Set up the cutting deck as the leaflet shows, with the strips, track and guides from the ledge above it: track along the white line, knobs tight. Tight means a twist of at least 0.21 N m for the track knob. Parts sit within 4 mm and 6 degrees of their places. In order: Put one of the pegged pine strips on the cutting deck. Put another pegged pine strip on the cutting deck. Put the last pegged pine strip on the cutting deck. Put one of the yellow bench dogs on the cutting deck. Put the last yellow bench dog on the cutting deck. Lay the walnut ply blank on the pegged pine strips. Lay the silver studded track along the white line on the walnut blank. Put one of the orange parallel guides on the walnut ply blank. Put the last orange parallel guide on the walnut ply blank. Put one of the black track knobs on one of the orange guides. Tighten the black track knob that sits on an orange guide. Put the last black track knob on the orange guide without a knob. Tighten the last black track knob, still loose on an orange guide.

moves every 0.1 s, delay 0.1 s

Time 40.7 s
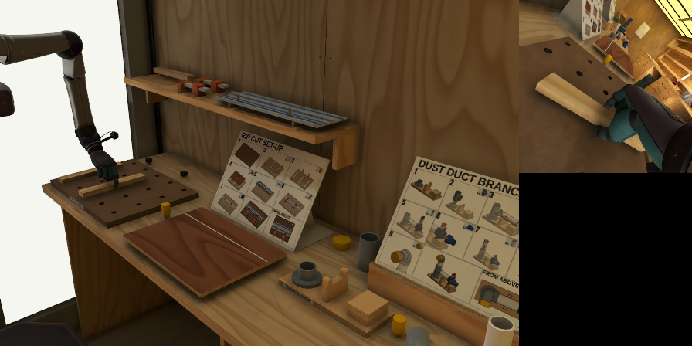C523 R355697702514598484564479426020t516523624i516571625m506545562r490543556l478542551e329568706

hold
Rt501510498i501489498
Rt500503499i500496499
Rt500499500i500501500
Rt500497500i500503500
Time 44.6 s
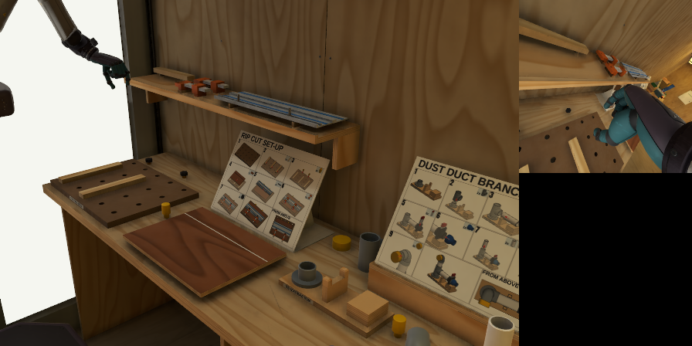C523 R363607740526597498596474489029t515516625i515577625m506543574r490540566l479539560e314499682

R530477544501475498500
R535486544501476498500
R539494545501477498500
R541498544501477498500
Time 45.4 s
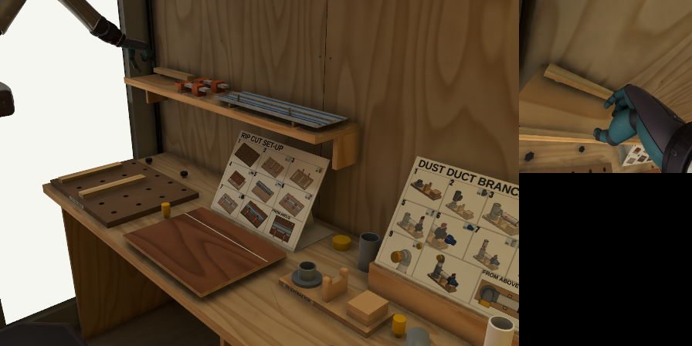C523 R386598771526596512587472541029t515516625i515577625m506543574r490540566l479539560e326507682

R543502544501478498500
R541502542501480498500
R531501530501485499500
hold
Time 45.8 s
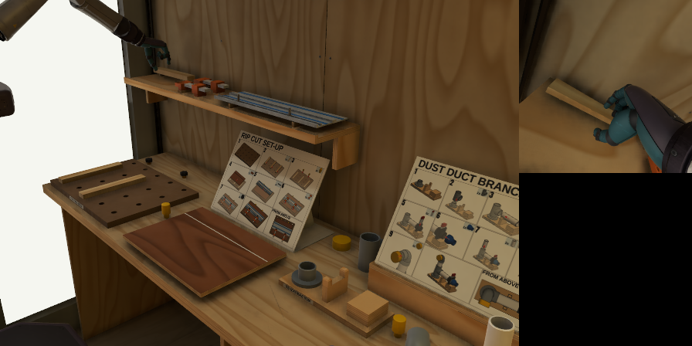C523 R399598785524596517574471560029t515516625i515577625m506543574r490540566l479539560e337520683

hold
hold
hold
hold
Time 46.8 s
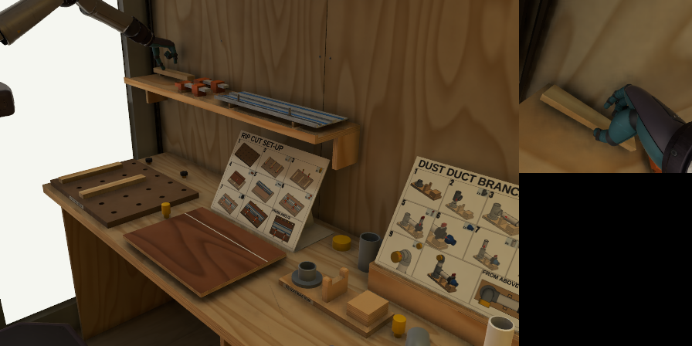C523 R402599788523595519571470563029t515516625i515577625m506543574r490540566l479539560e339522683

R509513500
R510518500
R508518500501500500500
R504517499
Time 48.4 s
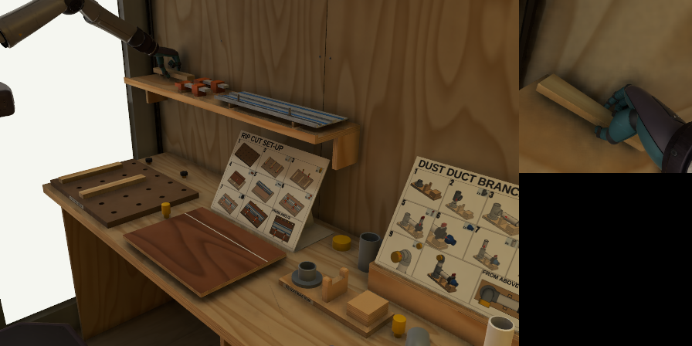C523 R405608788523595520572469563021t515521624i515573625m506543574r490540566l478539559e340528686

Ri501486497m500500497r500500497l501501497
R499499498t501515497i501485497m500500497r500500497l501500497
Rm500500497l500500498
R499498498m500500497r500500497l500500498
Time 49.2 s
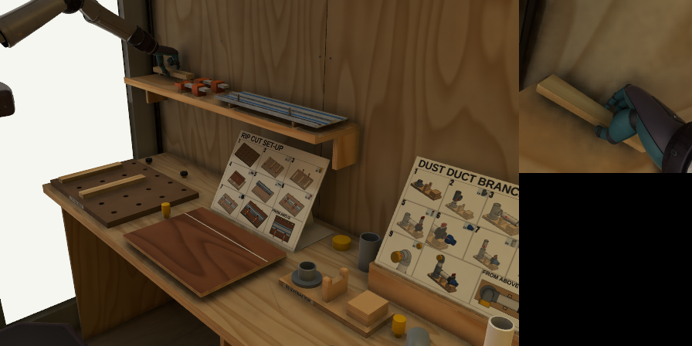C523 R405606788523595520572469562020t515522625i515571626m506543566r490540558l479539553e340528686

R491472490e492478492
Rm500501498r499501499l500501499e495487495
R497493496
hold
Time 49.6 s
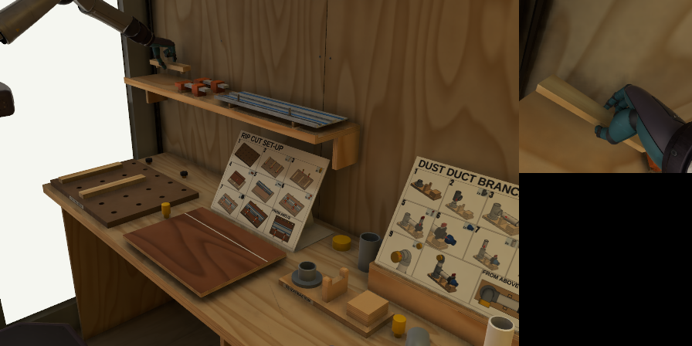C523 R402598786523595520572469563021t515522625i515571626m506544564r490541557l478541552e338521683

Rm500501499r500501499
hold
hold
hold
R486498480500507500500
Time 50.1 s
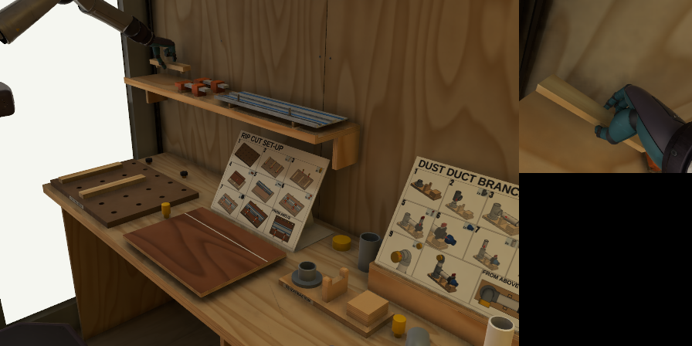C523 R403598786523595520572469562021t515522625i515571626m506545562r490542556l478541551e338520683

R474498462500515500500
R463496445500521500500
R460495438501524500500
R461496436501525501500
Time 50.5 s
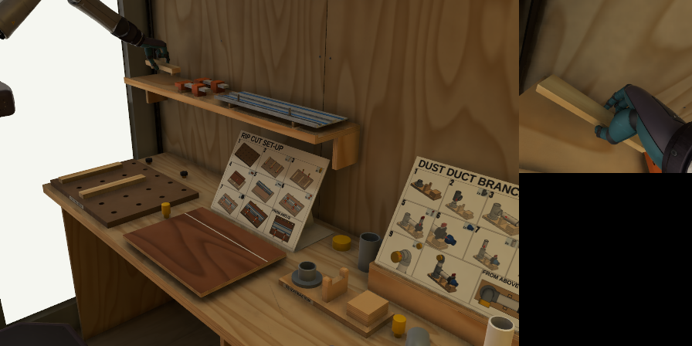C523 R395597776526595517580469551021t515522625i515571626m506545562r490542556l478541551e331511682

R461497436500525501500
R461498436500525501500
R460498436499525501500
R463502435499526501500
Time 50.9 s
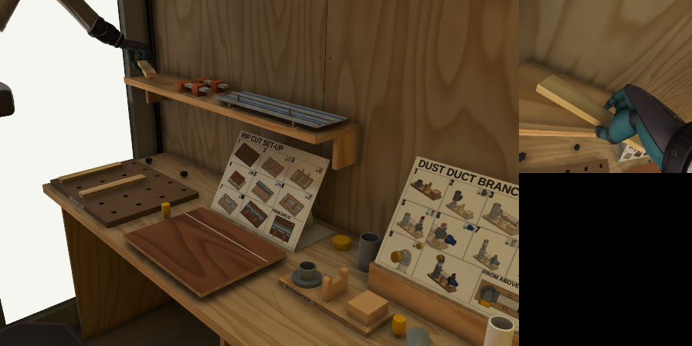C523 R383597756529595511591470528021t515522625i515571626m506545562r490542556l478541551e320499678

R466507434499526501500
R474517434499526501500
R481526434499525501500
R490534436499524502500
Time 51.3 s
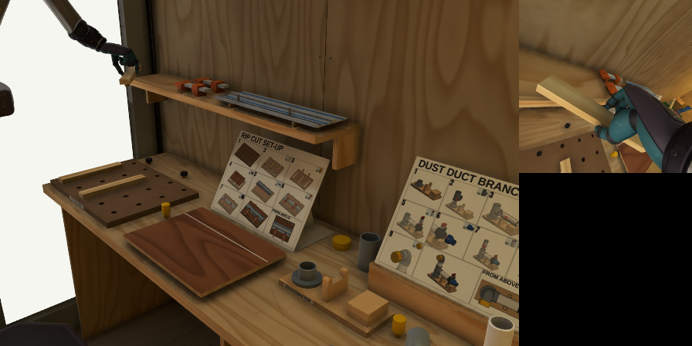C523 R372599736530595503595470502021t515522625i515571626m506545562r490542556l478541551e313493675

R497541439500523502500
R502545441500522501500
R505547443500521501500
R505548443499520501500
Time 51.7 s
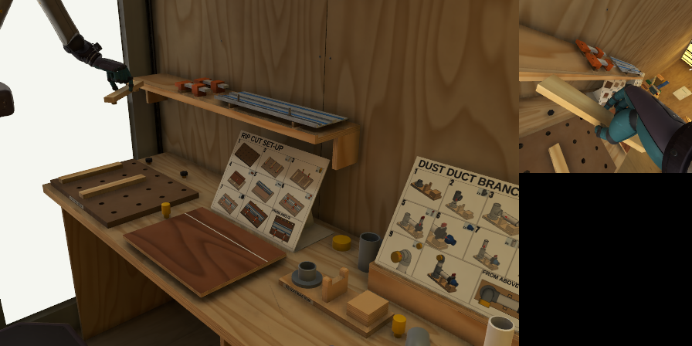C523 R371614715528596496593472476021t515522625i515571626m506545562r490542556l478541551e316497678

R506548444499520501500
R507549445500520501500
R508550447500519501500
R509553450500518501500
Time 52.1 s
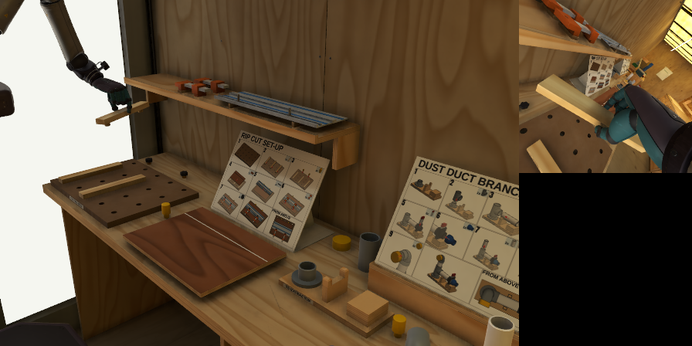C523 R373628700526596490587473458021t515522625i515571626m506545562r490542556l478541551e321503682

R510555453500517501500
R512558457500515500500
R514559460500514500500
R515561463500512500500
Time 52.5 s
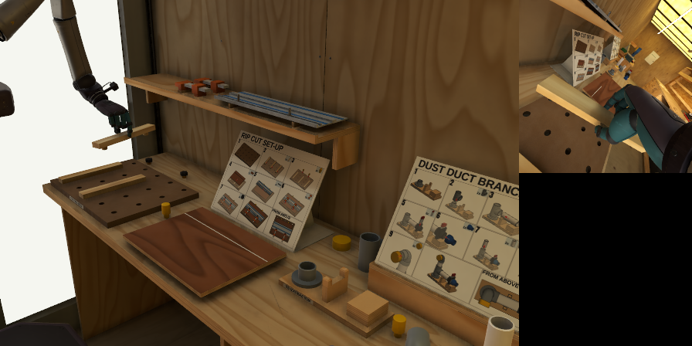C523 R376645686523596486578473444021t515522625i515571626m506545562r490542556l478541551e331516687

R516563466500511501500
R516564468501510501500
R517564469501510500500
R517564470501509500500
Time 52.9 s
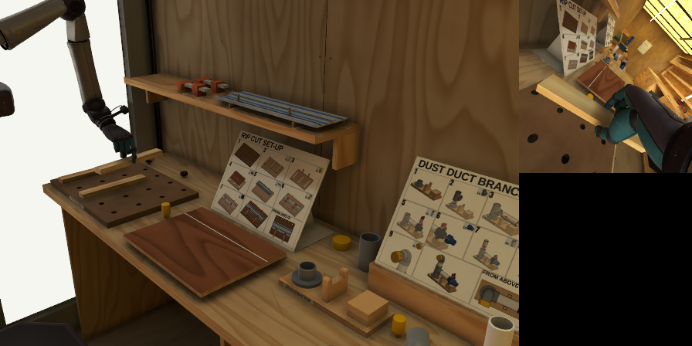C523 R381665675520597483571474434021t515522625i515571626m506545562r490542556l478541551e340534689

R516564472500509500500
R512559477
R508551485500504500500
R503535492
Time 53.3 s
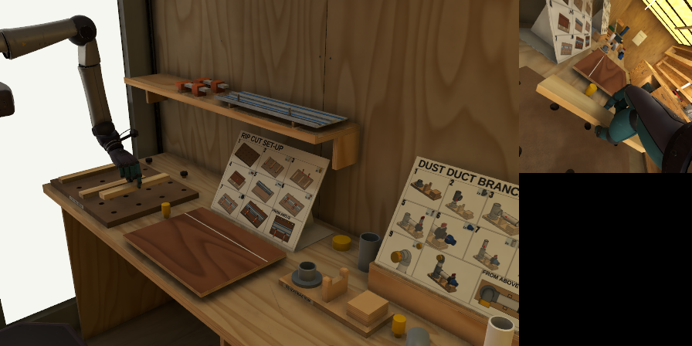C523 R386685667518597481565474428021t515522625i515571626m506545562r490542556l478541551e348554688

hold
hold
hold
hold
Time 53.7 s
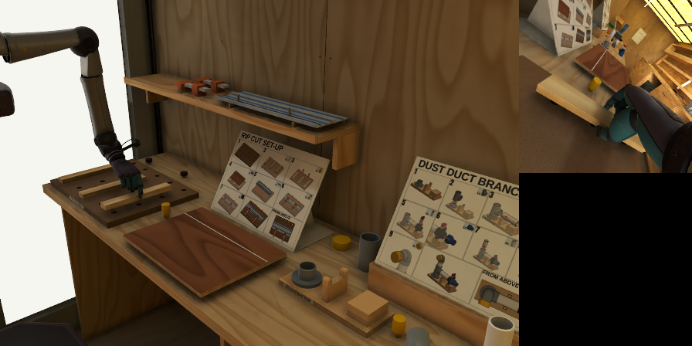C523 R386692666518597481564474428021t515522625i515571626m506545562r490542556l478541551e349562687

hold
hold
hold
R500499500
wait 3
R500503499501501501500
R501506499502501502500
R502508499
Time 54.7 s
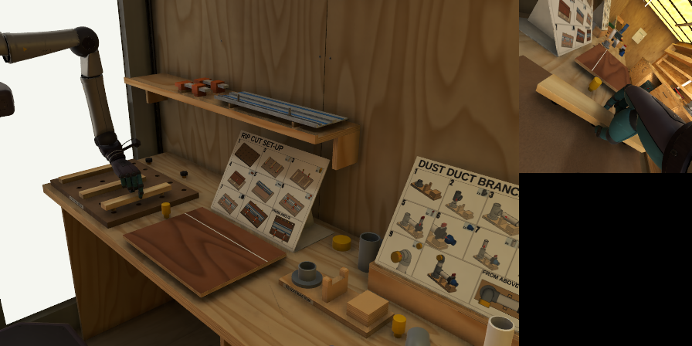C523 R386693666518597482564475427021t515522625i515571626m506545562r490542556l478541551e349563687

R501507499
R500507498
R499507499
R500507499
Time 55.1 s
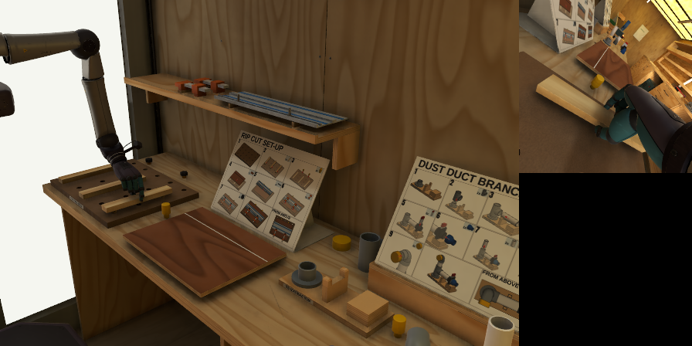C523 R387695666516597483564476427021t515522625i515571626m506545562r490542556l478541551e350564686

R500506499
R499504499
R499502499
hold
hold
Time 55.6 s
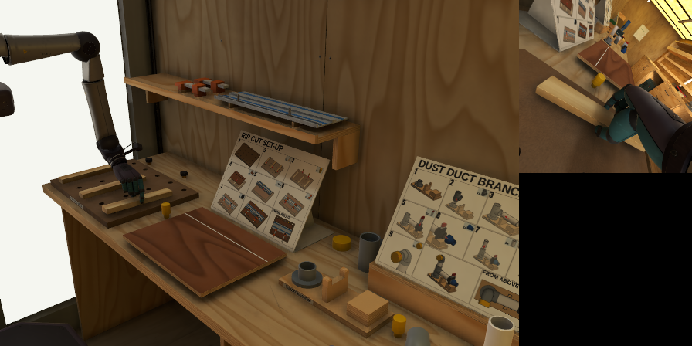C523 R387697666516597483564477427021t515522624i515571626m506545562r490542556l478541551e350566685

Rt501507499i501493499
Rt500499500i500499500
Rt500498500i500502500
Rt500495500i500504500
Rt500489500i500510499m500499503r500499502l500499501
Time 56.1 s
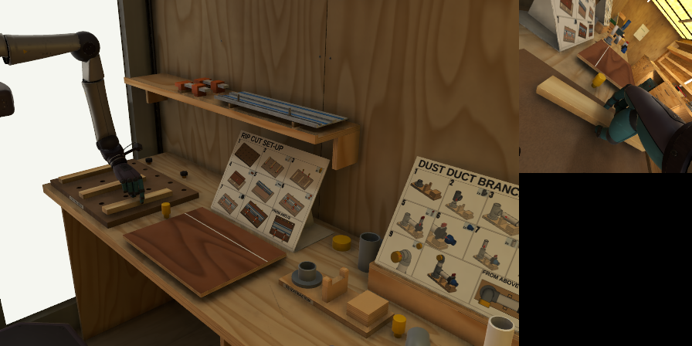C523 R387697666516597483564477427022t515522624i515573626m506545562r490542556l478541551e350566685

Rt500487500i500510499m500499506r500497503l501497503
Rt500486500i500506499r500499506l501498505
Rt500486500i500501500m500500506l500499503
Rt500487500m500500506r500499503l500500502
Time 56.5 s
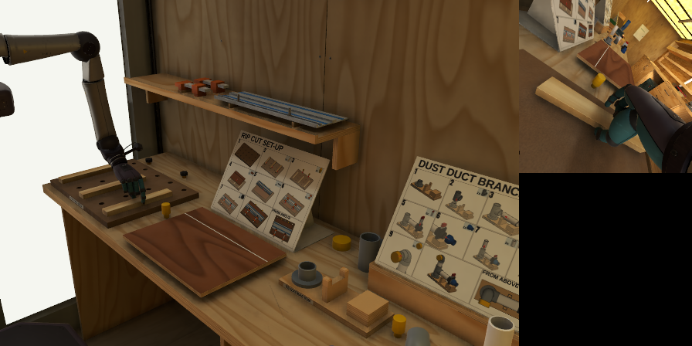C523 R387697666516597483564476427032t515517624i515583625m506544568r490540561l479539555e350566685

Rt500487500i500499500r500500502l500500502
Ri500499500m500500503r500500502
Rt500488501r500500502
Rr500500502l501500502
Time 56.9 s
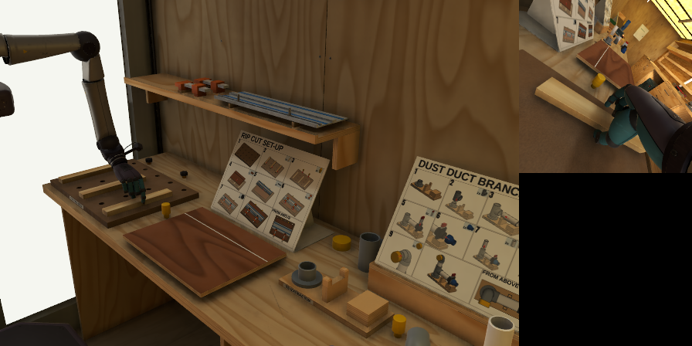C523 R387697666516597483564477427035t515513623i515582625m506544573r490540563l478539557e350566685

Rr500500502
Rt501488500
Rl500500501
hold
R497498501
R497487502
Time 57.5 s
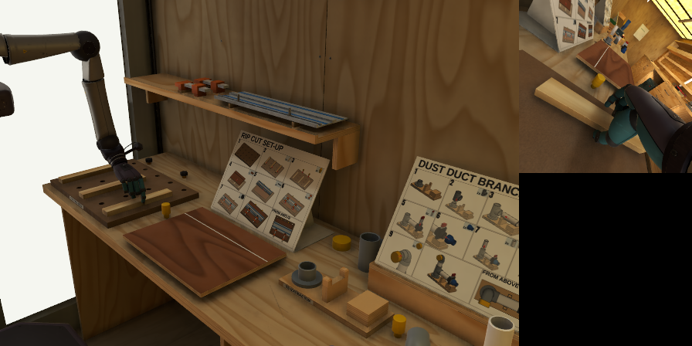C523 R387696666516597483564477427035t515512624i515581625m506544574r490540566l479539559e350566685

R496476504499498500500t500489500
R495466506499494499500t499501500
R492466510499489499500t499509500
R490470515500483499500t499510500
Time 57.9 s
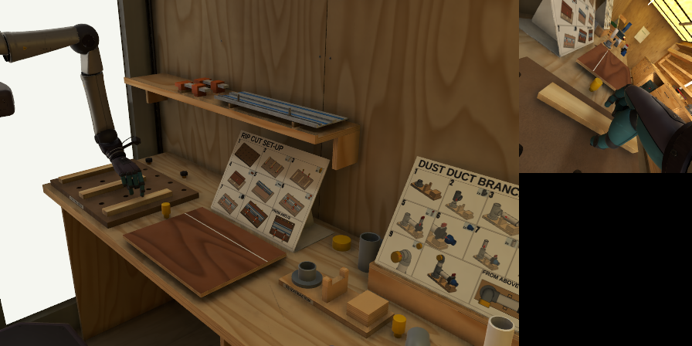C523 R386689667517597483566476429045t515503624i515581625m506544574r490540566l479539559e349560686

R488476520500479498500t500507500
R487479522500476498500
R486481522500475498500
R486482522500475498500
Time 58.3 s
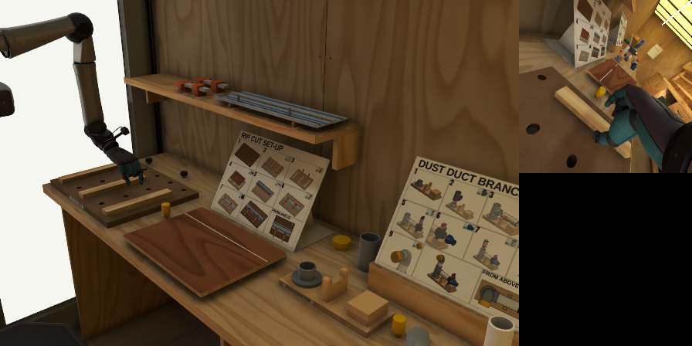C523 R383682674522597487580475445036t515512624i515581625m506544574r490540566l479539559e344552692

R486482522500475498500
R486482522500475498500
R486482522500475498500
R486483522500475498500
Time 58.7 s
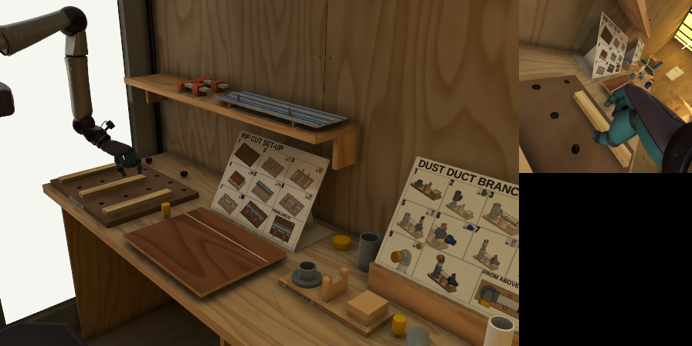C523 R379676681526596494591473469036t515512624i515581625m506544574r490540566l479539559e338547697

R487482522500475498500
R487483522500475498500
R487483522500475498500
R487482522500475498500
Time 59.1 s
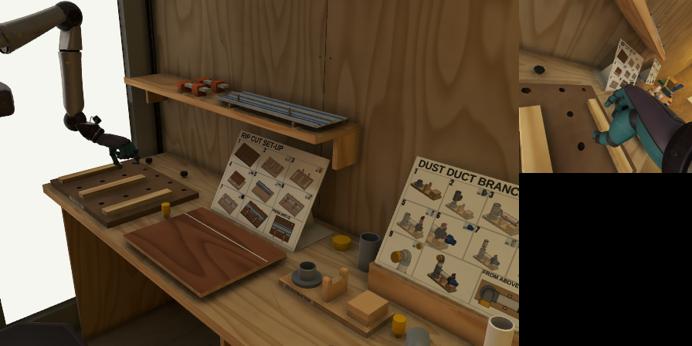C523 R375670689529596501596471495036t515512624i515581625m506544574r490540566l479539559e334543699

R487482522500475498500
R487482522500475499500
R487482522501475498500
R487483522501475498500
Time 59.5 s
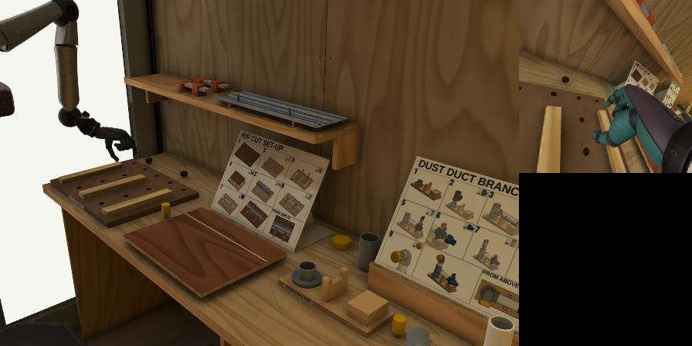C523 R371665697530595508593469521036t515512624i515581625m506544574r490540566l479539559e331539700

R487483522501475498500
R487482522500475498500
R487482521500475499500
R488482522500475498500
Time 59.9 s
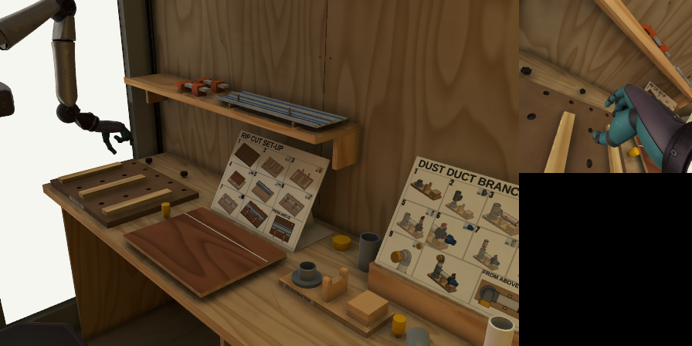C523 R367659705528594517581467548036t515512624i515581625m506544574r490540566l479539559e329534700

R489485518500479499500
R493490511500486499500
hold
hold
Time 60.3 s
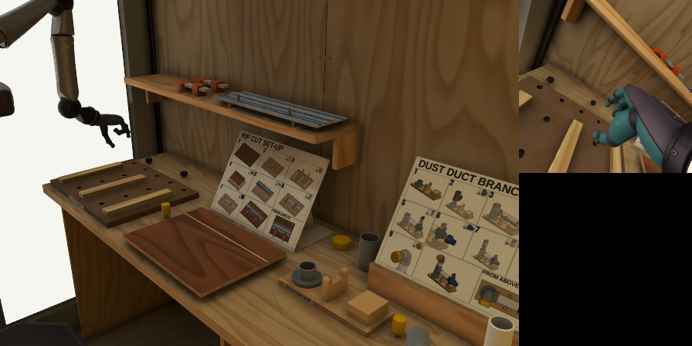C523 R364655711526594522571467562036t515512624i515581625m506544574r490540566l479539559e328531699

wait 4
R500500498
hold
hold
Ri500501500m500500501
Rt500495501i502507502m499500512
Rt500486500i505515501m498510532
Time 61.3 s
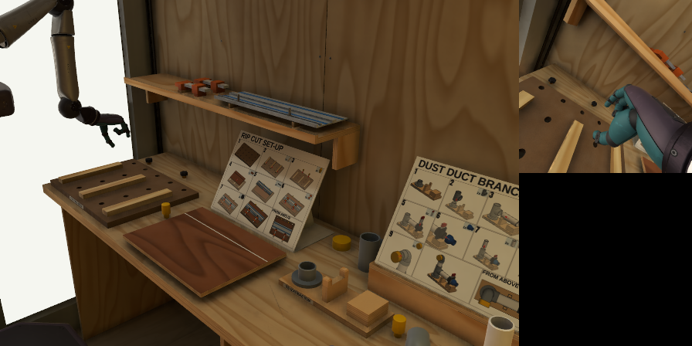C523 R364655710526594522570466562036t515512624i515581625m506544574r490540566l479539559e328531699

Rt500479499i505520499m499539547
Rt500481498i506514499m501559538
Ri505510498m502545518
Rm502526502
